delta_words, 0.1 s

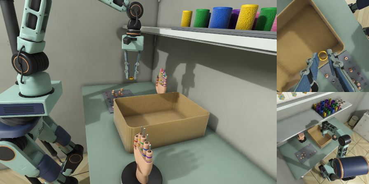R -21 228 755, -1 100 -1, -100 -1 4, 24. Base. Camera 531, 2 39 92, 100 -6 0

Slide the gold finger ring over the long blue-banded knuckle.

R right 29 up 27 near 50 ccw 4 close 24
